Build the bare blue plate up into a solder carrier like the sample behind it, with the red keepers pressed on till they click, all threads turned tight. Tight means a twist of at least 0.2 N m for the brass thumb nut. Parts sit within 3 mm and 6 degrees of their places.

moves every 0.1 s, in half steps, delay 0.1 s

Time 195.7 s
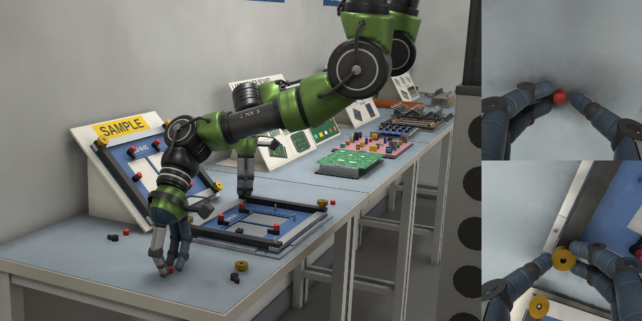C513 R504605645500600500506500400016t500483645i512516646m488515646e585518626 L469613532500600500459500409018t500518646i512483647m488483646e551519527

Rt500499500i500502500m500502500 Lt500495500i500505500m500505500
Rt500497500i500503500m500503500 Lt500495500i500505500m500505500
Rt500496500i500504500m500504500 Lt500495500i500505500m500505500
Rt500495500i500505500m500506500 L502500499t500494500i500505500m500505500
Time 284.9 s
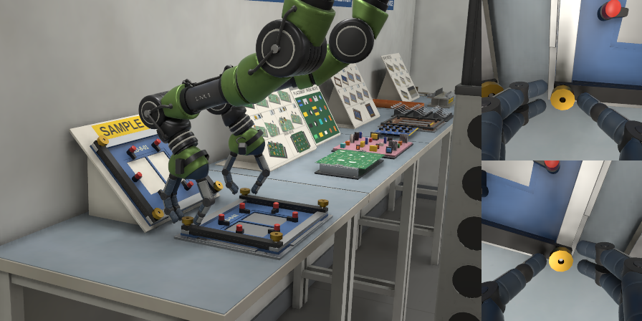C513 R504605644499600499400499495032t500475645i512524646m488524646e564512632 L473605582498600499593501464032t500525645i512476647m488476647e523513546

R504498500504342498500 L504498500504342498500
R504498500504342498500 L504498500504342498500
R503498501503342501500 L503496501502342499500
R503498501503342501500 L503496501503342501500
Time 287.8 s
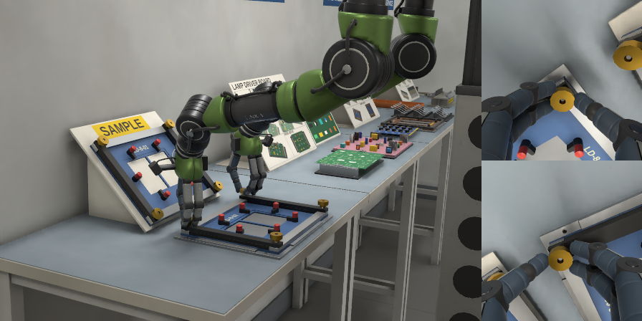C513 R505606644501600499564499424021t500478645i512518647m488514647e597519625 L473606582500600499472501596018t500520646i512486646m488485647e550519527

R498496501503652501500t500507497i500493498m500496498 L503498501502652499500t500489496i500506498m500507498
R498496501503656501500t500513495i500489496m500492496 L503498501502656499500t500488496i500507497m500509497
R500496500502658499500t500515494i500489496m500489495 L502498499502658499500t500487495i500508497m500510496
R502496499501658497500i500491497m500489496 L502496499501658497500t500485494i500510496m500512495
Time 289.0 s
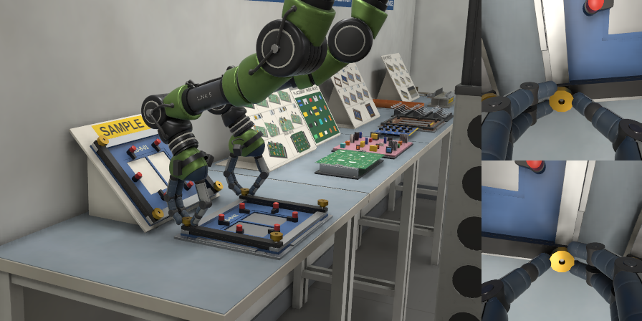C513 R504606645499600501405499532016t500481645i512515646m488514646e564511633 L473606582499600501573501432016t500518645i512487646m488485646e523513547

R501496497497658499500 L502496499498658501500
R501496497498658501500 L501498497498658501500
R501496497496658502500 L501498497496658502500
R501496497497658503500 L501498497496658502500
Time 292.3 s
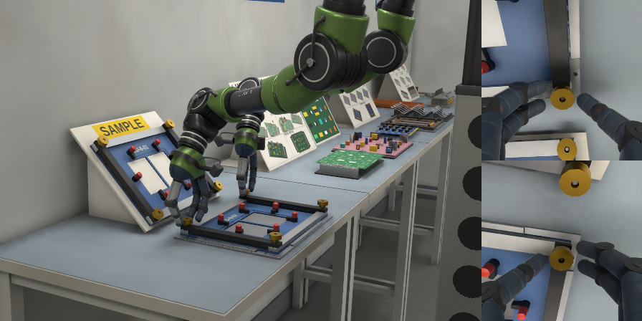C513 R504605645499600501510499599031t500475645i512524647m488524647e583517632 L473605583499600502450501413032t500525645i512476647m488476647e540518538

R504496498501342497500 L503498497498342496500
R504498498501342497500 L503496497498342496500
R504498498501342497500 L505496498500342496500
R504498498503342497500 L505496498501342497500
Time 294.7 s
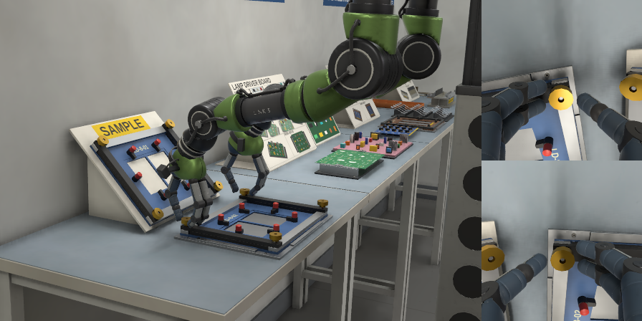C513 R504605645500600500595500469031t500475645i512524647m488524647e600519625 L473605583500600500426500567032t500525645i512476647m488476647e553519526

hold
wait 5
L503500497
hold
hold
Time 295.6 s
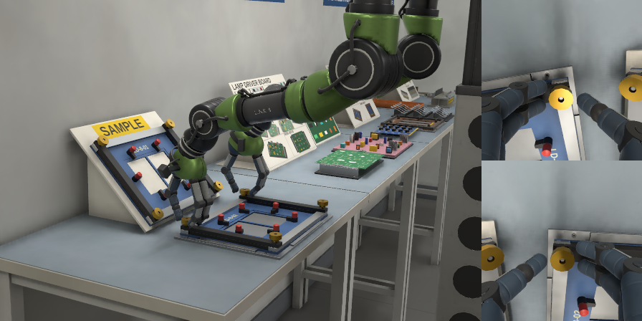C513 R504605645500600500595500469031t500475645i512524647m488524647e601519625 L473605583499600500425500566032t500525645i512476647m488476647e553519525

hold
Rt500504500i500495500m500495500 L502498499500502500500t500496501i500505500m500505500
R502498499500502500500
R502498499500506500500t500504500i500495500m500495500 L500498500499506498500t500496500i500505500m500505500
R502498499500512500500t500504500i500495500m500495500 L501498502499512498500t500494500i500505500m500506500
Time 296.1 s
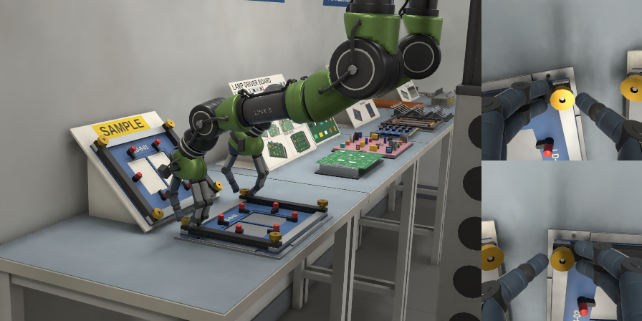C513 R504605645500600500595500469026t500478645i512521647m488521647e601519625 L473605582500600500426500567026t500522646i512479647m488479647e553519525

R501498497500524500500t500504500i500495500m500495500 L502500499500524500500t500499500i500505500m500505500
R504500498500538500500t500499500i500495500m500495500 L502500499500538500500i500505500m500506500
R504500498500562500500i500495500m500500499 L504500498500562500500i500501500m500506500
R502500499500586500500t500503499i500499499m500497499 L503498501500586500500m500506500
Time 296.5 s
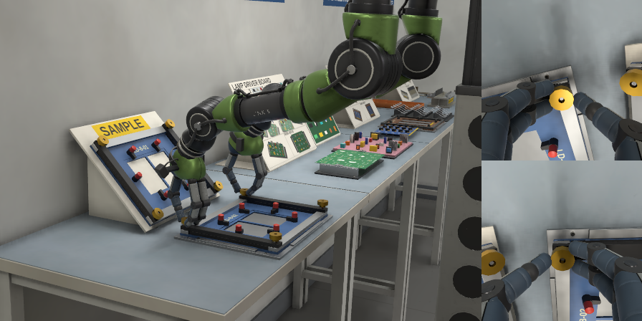C513 R504605645500600500591500459019t500480645i512516647m488517647e600519625 L473606582500600500434500575020t500521646i512484647m488485647e553519526

R500498500500606500500t500511497i500496498m500494498 L501498502502606499500t500496499i500502499m500501499
R498498501501626502500t500514495i500493497m500491497 L499498503502626499500t500490497i500506498m500503498
R500498500503642501500t500512496i500492497 L498498501502642499500t500485495i500510497m500506497
R500498500503652501500t500512496i500491497m500491497 L500496500503652501500t500483493i500512496m500509496
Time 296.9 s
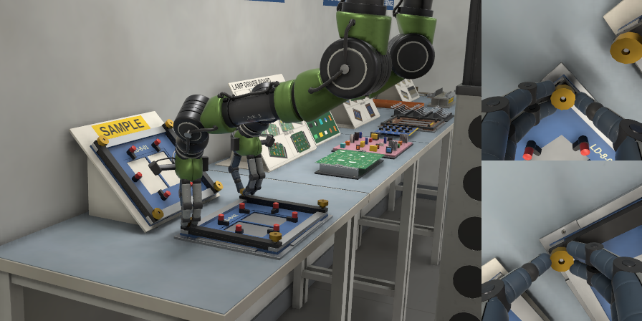C513 R505606645501600499557499418016t500481645i512514646m488515646e595519626 L473606582500600499481502598017t500520646i512485647m488488646e548519528

R500496500502656499500t500513495i500490496m500490496 L500496500504658498500t500485494m500510496
R500496500502658499500 L500496500502658499500i500513495
R500496500501658497500t500513495i500489496 L500496500501658497500
R502496499499658498500 L502496499499658498500
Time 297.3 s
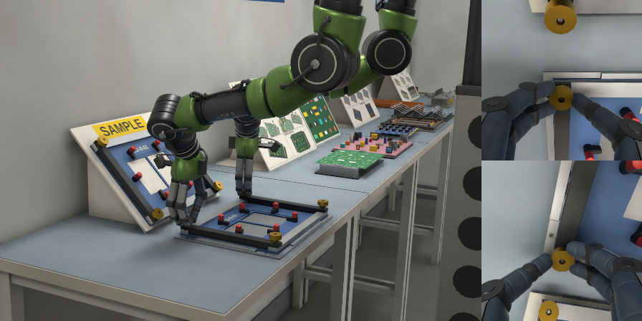C513 R505606645499600499476499403015t500482645i512513646m488514646e581517626 L473606582499600500562501578014t500518645i512485647m488488646e535517534

R502496499498658496500 L503496501498658496500
R502496499497658497500 L503496501497658497500
R502496499497658497500 L503496501497658497500
R502496499497658499500 L503496501497658499500
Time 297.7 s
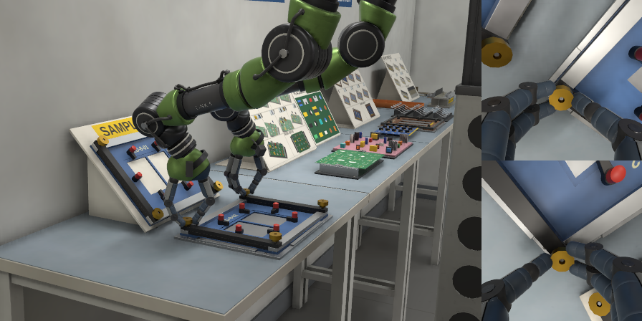C513 R505606644499600500410499457014t500482645i512513646m488514646e568513629 L473606582499600501600501502014t500518645i512485646m488488646e524514542

R502496499497658499500 L504496500497658499500
R502496499497658499500 L504496500497658499500
R502496499496658500500 L504496500496658502500
R502496499496658500500 L504496498496658502500
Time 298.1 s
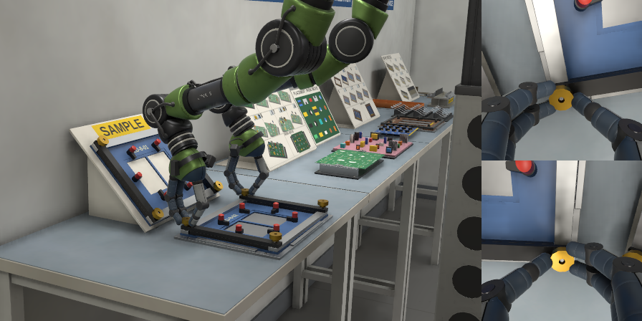C513 R505606645499600502409499542014t500482645i512513646m488514646e565512633 L473606582500600502566501425014t500518645i512485646m488488646e524512547

R502496499496658502500 L504496498496660502500
R500496500496660502500 L504496498496660502500
R500498500497660503500 L504496498497660503500
R500498500497660503500 L502496499500658504500
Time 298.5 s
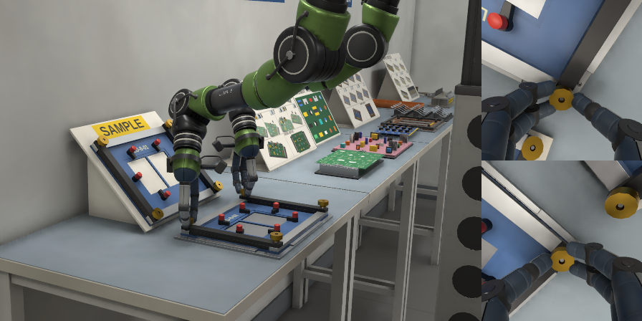C513 R504606645501600502474498597014t500482645i512513646m488514646e575515634 L473606582501600501484502401014t500518645i512485646m488488646e533516544

R502496499497660503500 L502496499500658504500
R502496499497660503500 L502496499500660504500
R502496499498654505500 L502496499500656504500
R501496497498640505500 L501496497501642506500
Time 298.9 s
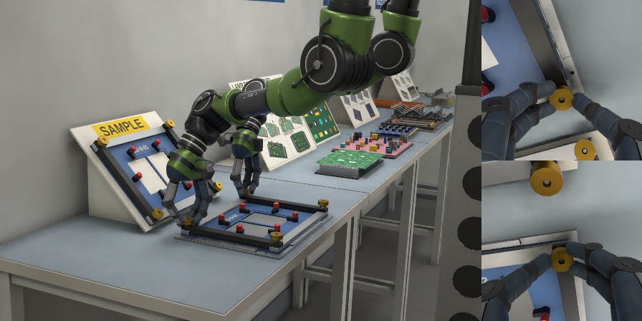C513 R504606645502600501559498581014t500482645i512513646m488514646e589518630 L473606583503600501414503450014t500518645i512485646m488488646e544519534

R502498499501626506500 L501496497502626505500
R499496498500610504500 L499496498502610505500
R499496498501590506500 L499496498502590505500
R499496498501566506500i500491497 L497496499502566505500
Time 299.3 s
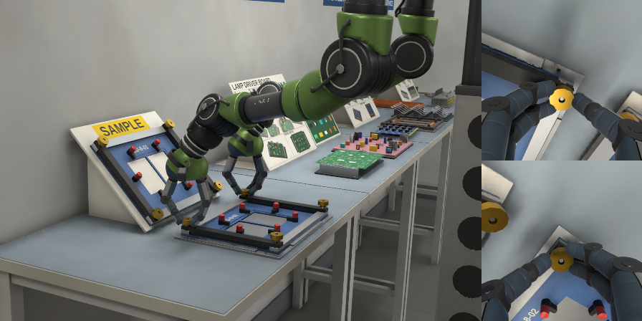C513 R505606645502600500598498520014t500481645i512512646m488514646e599519626 L473606583502600499402503522014t500518645i512485646m488488646e551519527

R499496498500540504500 L497496499502540505500
hold
R499496498501508502500
hold
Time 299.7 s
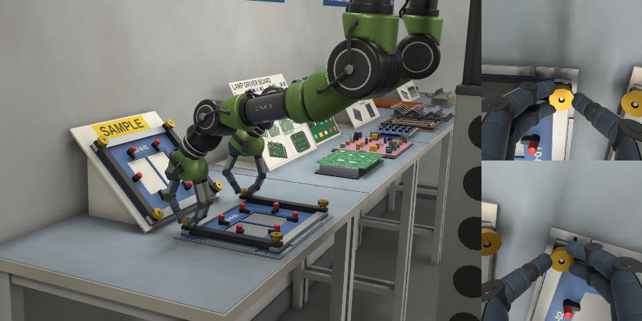C513 R505606645500600499600500491015t500481645i512513646m488514646e601519625 L473606583501600500413501549014t500518645i512485646m488488646e553519525

hold
R500496500
hold
hold
hold
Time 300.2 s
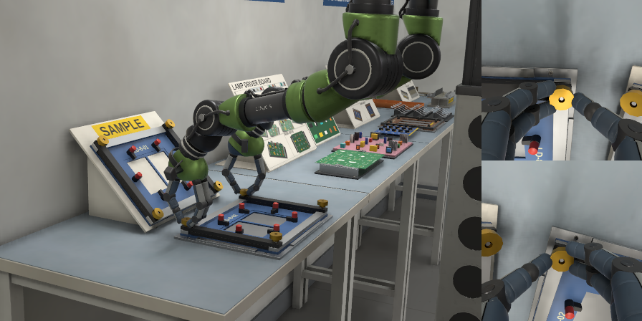C513 R504606645500600500600500490015t500482645i512513646m488514646e601519625 L473606583500600500413500549014t500518645i512485646m488488646e553519525

R503494501
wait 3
R502496499500498500500t500508497i500494498m500494498 L501496497500498500500t500492497i500508497m500506498
R502496499500494500500t500501500i500499500m500499500 L501496497500494500500t500499500i500501500m500501500
R502496499500482500500t500499500i500501500m500501500 L501496497500480500500t500501500i500499500m500499500
R502494499500464500500t500498500i500503500m500503500 L501496497500464500500t500502500i500498500m500498500
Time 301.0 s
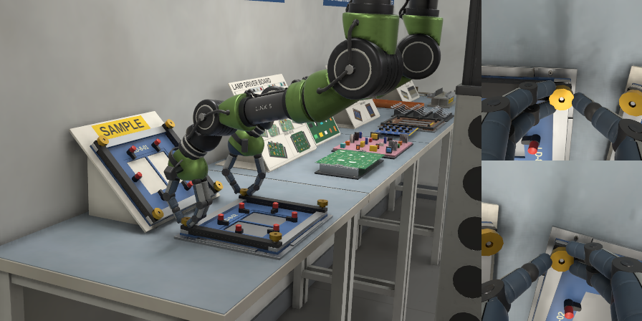C513 R504606645500600500600500492016t500481645i512513646m488514646e601519625 L473606583500600500413500548016t500519645i512485647m488488647e553519525

R502494499500436500500t500497500i500504500m500504500 L501496497500436500500t500503499i500497499m500497499
R501496497500412500500t500495500i500508500m500507500 L501496497500414500500t500506500i500493500m500492500
R501496497500392500500t500494500i500508500m500507500 L499496498498392501500t500507500i500493500m500490500
R499496498499374503500t500495500 L497496499499374503500t500506500m500492500
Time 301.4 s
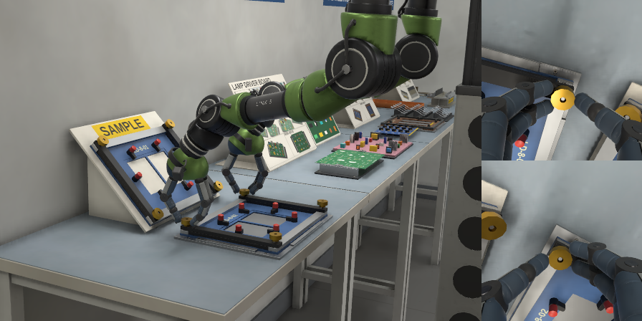C513 R505605645501600500598499520024t500477645i512518647m488519646e599519626 L473606582501600500402501521023t500523645i512481646m488484646e552519526

R497496499499362503500t500499500 L497496499499360503500t500501500m500496500
R497498499499354503500t500502500 L498496501499352503500t500498500
R499498498498350501500 L500498500498350501500
R501498497498348501500 L500498500498350501500
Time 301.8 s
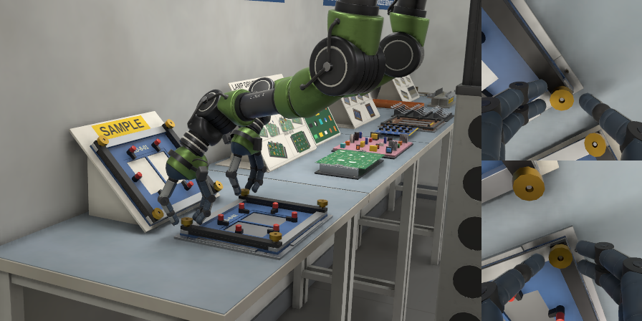C513 R504605645500600501559499581033t500474645i512523647m488524646e590519629 L473605582501600501413501450034t500527645i512476647m488476647e545519533

R501496497499348498500 L502498499497348499500
R504496498499348498500 L504496498497348499500
R504496498501348497500 L505496498498348496500
R504498498501348497500 L505496498498350496500
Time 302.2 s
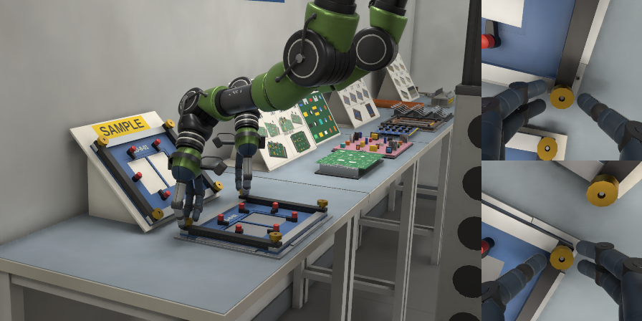C513 R504605644498600501479499598031t500475645i512524647m488524646e576516634 L473605582499600501480501402032t500525645i512476647m488476647e534516543

R504498498501348497500 L505498498500348496500
R504498498503350497500 L504498498501348497500
R504496500503350497500 L504498498501348497500
R504498500503348497500 L504496498501348497500
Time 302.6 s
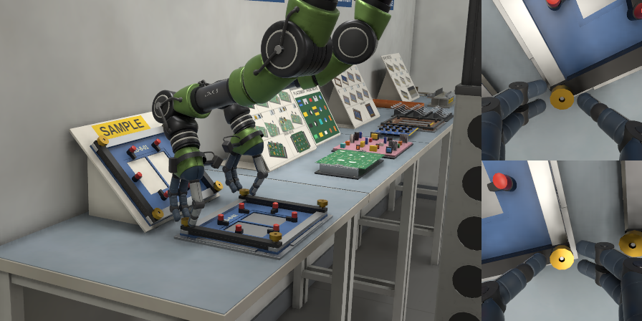C513 R504605644498600499413499549031t500475645i512524647m488524646e566512634 L473605582499600500560501420032t500525645i512476647m488476647e525513548

R503496501504348498500 L504498498501350497500
R502498499504348498500 L504498500501350497500
R502498499504348498500 L503498501501348497500
R504498500502348499500 L503496501502348499500
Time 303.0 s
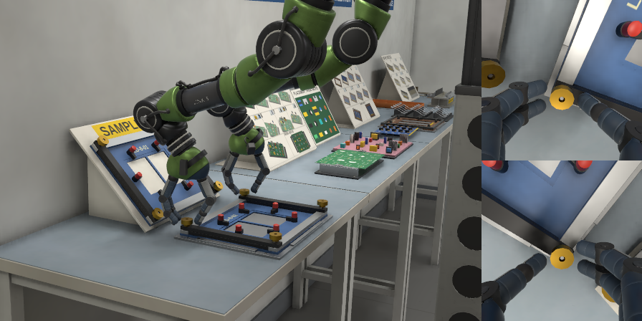C513 R504605645499600499406499467031t500475645i512524647m488524646e566513629 L473605582499600499600501492032t500525645i512476647m488476647e524513543

R503498501503348501500 L504498500502348499500
R503498501503350501500 L504498500503348501500
R503498501503350501500 L504498500503348501500
R503498501503348503500 L502498499503348501500
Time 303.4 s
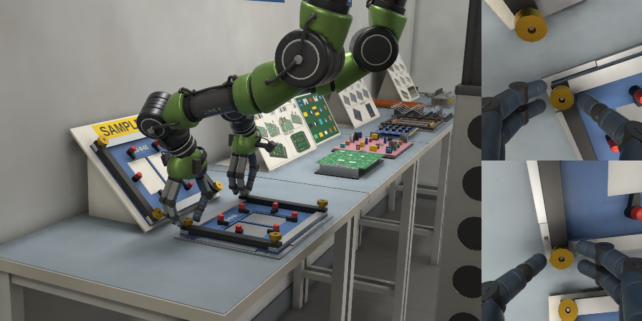C513 R504605644500600499463499407031t500475645i512524647m488524646e578516626 L473605582500600498572501569032t500525645i512476647m488476647e532517536

R503498501502348504500 L502498499503350501500
R502500499502350504500 L500498500503352503500
R500500500502362504500 L501500502502362504500
R498500501502390505500 L499500503502388505500
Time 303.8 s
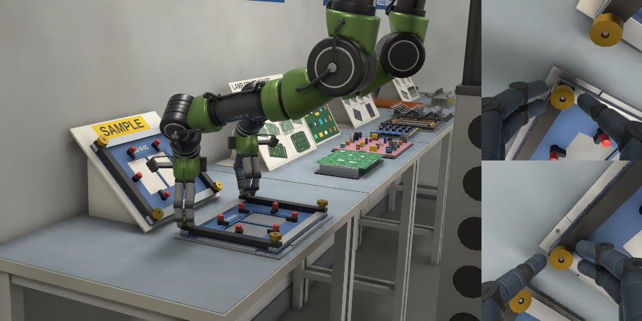C513 R504605644502600499545498411031t500475645i512524647m488524646e592519626 L473605582502600498496502600032t500525645i512476647m488476647e545519529

R498498501501422506500 L499500503502422505500
R498498501501456506500 L499498503502456504500
hold
L500498500501492502500
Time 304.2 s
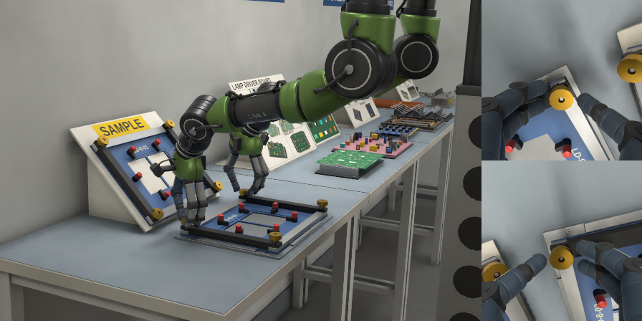C513 R504605645500600500583500444031t500475645i512524647m488524646e599519625 L473606582501600500447501585032t500525645i512476647m488476647e551519526

hold
R502500499500500500500
hold
Rt500501500i500498500m500499500 Lt500499500i500502500m500502500
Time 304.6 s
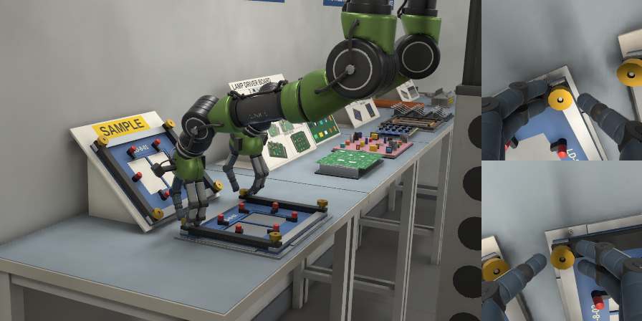C513 R504605645499600500585500447031t500475645i512524647m488524646e600519625 L473605583500600500444500583032t500525645i512476647m488476647e552519526

Rt500504500i500495500m500496500 L502500499500502500500t500496500i500505500m500505500
R502498499500502500500t500504500
R502498499500506500500t500504500i500495500m500496500 L502500499500506500500t500496500i500505500m500505500
R502498499500510500500t500504500i500495500m500496500 L502498499500510500500t500496500i500505500m500505500
R502500499500520500500t500504500i500495500m500496500 L502498499500520500500t500496500i500505500m500505500
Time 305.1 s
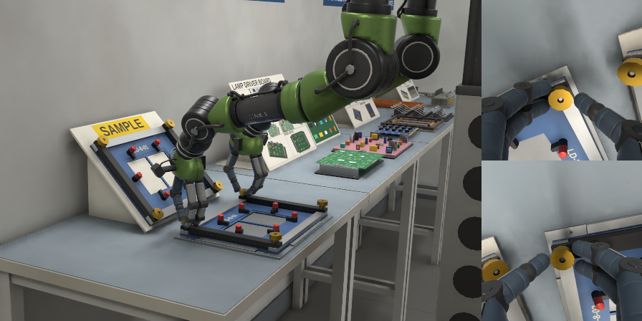C513 R504605645500600500584500446023t500479645i512519647m488520646e600519625 L473606583500600500445500583024t500522645i512481647m488481647e552519526

R502500499499532498500t500499500i500495500m500496500 L502498499500534500500t500496500i500505500m500505500
R502500499499562498500t500499500i500495500m500496500 L502498499498564501500t500501500i500500499m500505500
R502500499499596498500i500501500m500499500 L502500499500596500500t500495498i500505498m500504498
R502500499500626500500t500509497i500496498m500497498 L502500499500626500500t500488495i500509496m500507496
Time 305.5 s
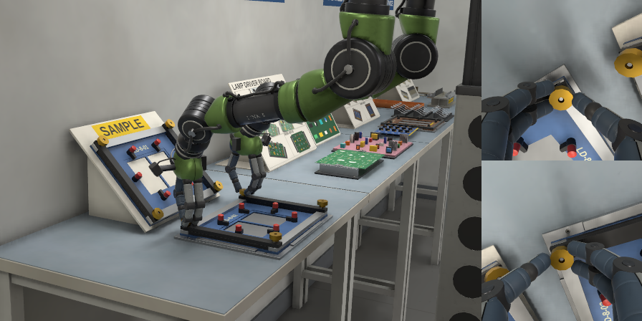C513 R504605645500600499574499433019t500479646i512514647m488517646e598519625 L473606582500600499460500592018t500519646i512484647m488485647e550519527

R500498500503646501500t500516494i500492496m500491496 L500498500502644499500t500481492i500514495m500510495
R500498500502654499500t500521491i500487494m500487495 L500498500502654499500t500481492m500511496
R502496499502658499500t500519492i500487495m500488496 L500496500501658497500m500511496
R502496499501658497500 L502496499501660497500t500483493
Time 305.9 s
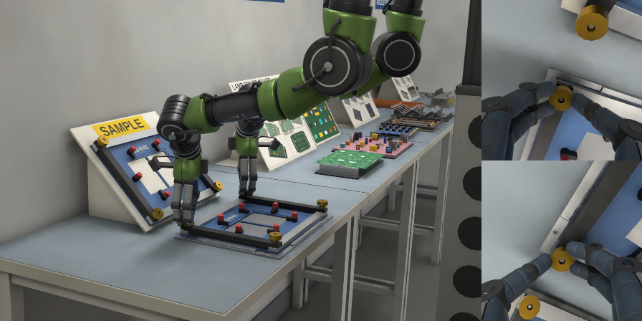C513 R504606645500600499508499400015t500482644i512513646m488515645e587518626 L473606582499600499533501594014t500517644i512485646m488487646e541518532

R502496499501658497500t500517493 L500496500501660497500i500513495
R502496499500658496500 L500496500500660496500
R502496499500660496500 L500496500498658496500
R502496499498660496500 L500496500497658497500
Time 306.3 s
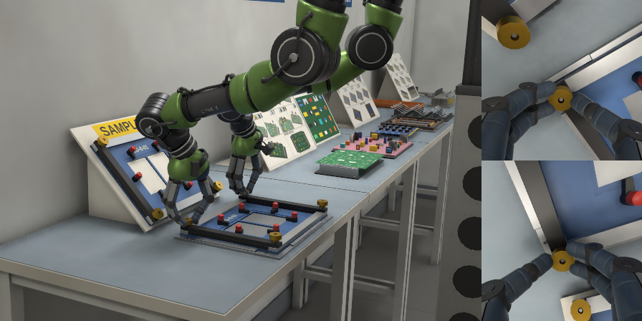C513 R504606644498600500428499431014t500482644i512513646m488515645e571514627 L473606582498600500594501534014t500517644i512486646m488487646e527515539

R502496499499660498500 L502496499497658499500
R502496499497654499500 L502496499497654499500
R502496499497646499500 L502496499497646499500
R502496499497628499500 L502496499497628499500
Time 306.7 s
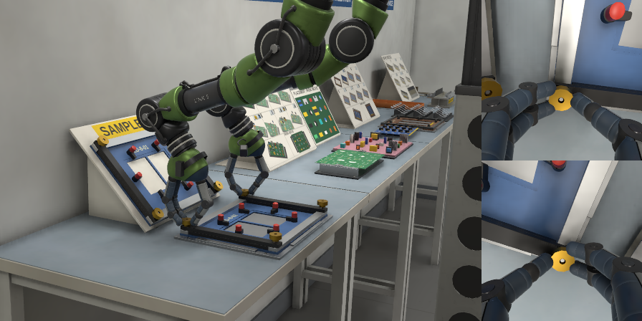C513 R504606644499600501401499512014t500482644i512513646m488515646e564511632 L473606582499600501586501449014t500517644i512486646m488487646e523512546

R502496499497606499500 L502496499496606500500
R502496499496588500500 L501496497496588502500
R502496499496578502500 L501496497498578501500
R500496500498574501500 L501496497498574501500
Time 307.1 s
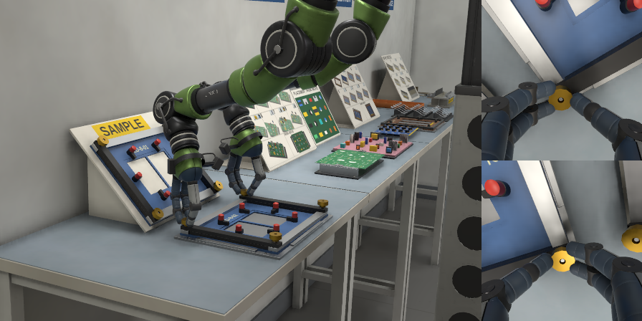C513 R504606644501600501428500569014t500482644i512513646m488515646e567512635 L473606582500600500538500408014t500517644i512485646m488487646e526513548

R500496500498572501500 L501496497498572501500
R499496498498572501500 L501496497498572501500
R499496498499572503500 L501498497499572503500
R500496500499572503500 L501498497501572502500
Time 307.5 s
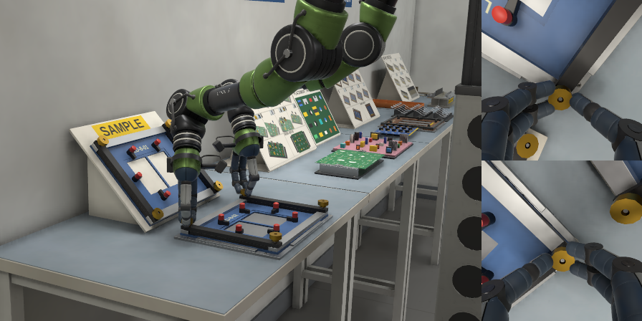C513 R504606644501600500461500592014t500482644i512513646m488515646e572514635 L473606582501600500498500400014t500517644i512485646m488487646e531515546

R500496500499572503500 L501496497501572502500
R500496500499572503500 L501496497500572500500
R500496500499572503500 L501498497498572501500
R502496499501564502500m500487495 L501498497498564501500
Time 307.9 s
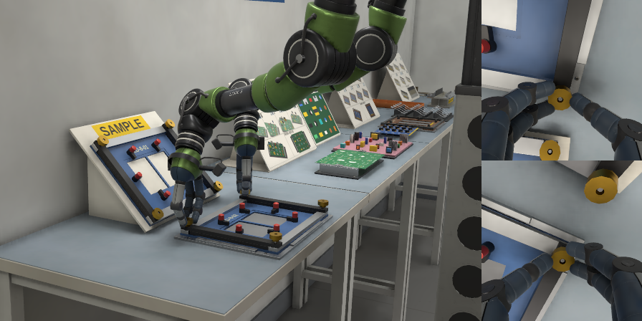C513 R504606644501600500499500600014t500482644i512513646m488515646e579516634 L473606582501600500459500409014t500517644i512485646m488487646e536517542

R501496497500550500500 L502498499499550503500i500516494
R501496497500538500500 L504498498501536502500
R501496497499530503500 L503498497501528502500
R502496499499526503500 L503498497500526500500
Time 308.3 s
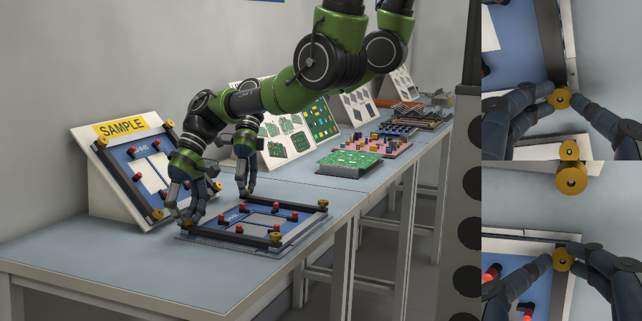C513 R504606644501600500530500596015t500482644i512513646m488515646e584517632 L472606582500600499434500425014t500517644i512484646m488487646e540518538

R502496499499526503500 L503498497500526500500
R502496499500524500500 L503498497500526500500
R502496499500524500500 L503498497501524502500
R504498498500524500500 L503498497501524502500
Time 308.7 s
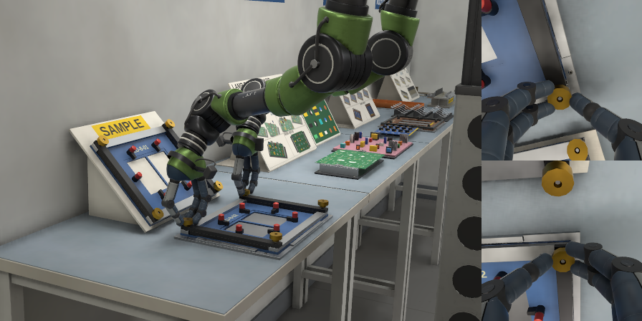C513 R504606644500600500543500590015t500482644i512512646m488516646e586518631 L472606582500600499424500435014t500517644i512484646m488487646e542518536

R504498498500498500500i500490496m500485494 L502498499500498500500
hold
Lt500485494i500518493m500510496
hold
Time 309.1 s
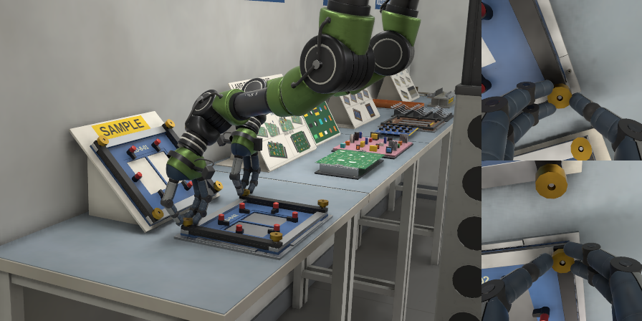C513 R504606645500600500547500588014t500482644i512511646m488516646e587518631 L472606582500600499421500438014t500517644i512483647m488488646e542518536

hold
R504498498501496502500t500513495i500493497m500488495 L504498498501498502500t500488496i500514495m500507497
R505498498501494502500t500504499i500498499m500496499 L504498498503496501500t500496499i500505499m500503499
R505496498501486502500t500499500i500501500m500501500 L503496497501486502500t500501500i500499500m500499500
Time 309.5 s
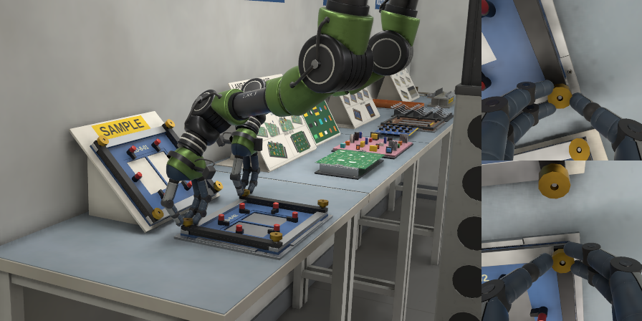C513 R504606645500600500545500589014t500482644i512511646m488516646e587518631 L472606582500600499423500436015t500517644i512483647m488487646e542518536

R505496496500472500500t500498500i500502500m500502500 L505494496501474502500t500502500i500498500m500498500
R506494495500446500500t500497500i500503500m500503500 L505494496500448500500t500503500i500497500m500497500
R506494495500422500500t500497500i500504500m500504500 L506494495500424500500t500504500i500496500m500496500
R505496496500406500500t500494500i500510500m500505500 L506496495500408500500t500506500i500495500m500491500
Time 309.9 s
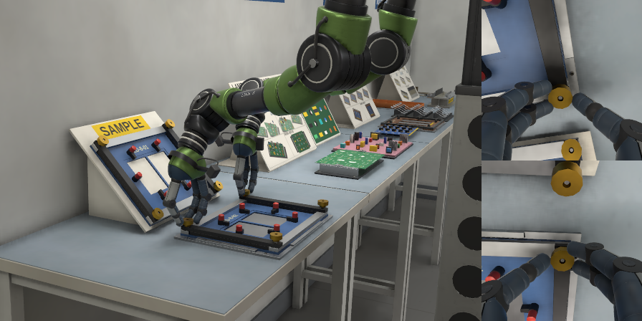C513 R504605644500600500527500596021t500479645i512515646m488519646e585518631 L473605582500600500436500423021t500520645i512481647m488484646e541518537

R505498496500402500500t500497500i500511499 L505496496500404500500t500503501m500491500
R503500497500418500500i500509500m500503500 L503498497500418500500t500502501
R502500499499440498500i500503500 L501500497499440498500m500498500
R502500499499464498500 L501500497499464498500
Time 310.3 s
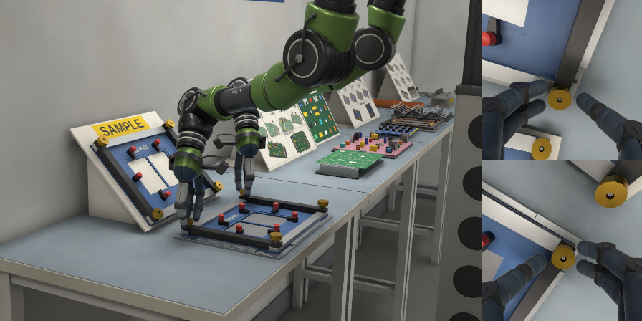C513 R505605644499600500477500597032t500475645i512525646m488523646e577516634 L473605582499600501481500402032t500524646i512476647m488475646e535516542

Lm500501500
Ri500499500
hold
hold
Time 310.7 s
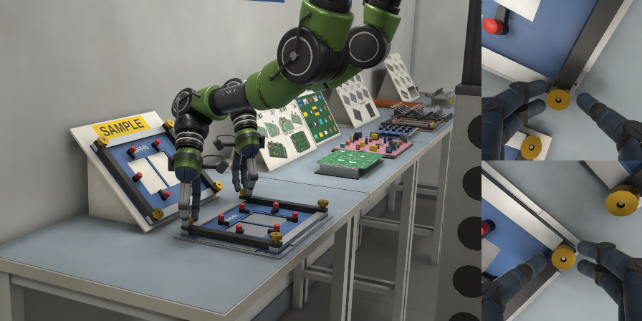C513 R505605644500600500466500594032t500475645i512525646m488524646e574515635 L473605581500600500492500400032t500525646i512476647m488476646e533516544

hold
hold
hold
R501500497 L500498500
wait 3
R502500499500502500500t500503500i500497500m500496500 L502500499500502500500t500495500i500505500m500504500
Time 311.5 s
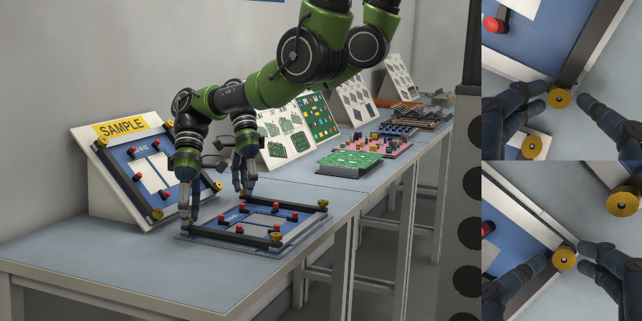C513 R505606644500600500467500594032t500475645i512524646m488524646e574515635 L473605581500600500492500400032t500525646i512476647m488476646e533515544

R502500499500504500500i500496500 L502500499500504500500t500494500i500506500
R502498499500508500500t500504500m500496500 L502500499500508500500t500494500i500506500m500505500
R502498499500512500500t500503500i500496500m500496500 L502498499500512500500t500494499i500506499m500505500
R500498500500524500500t500503500i500496500m500496500 L502498499500524500500t500494499i500506499m500505500
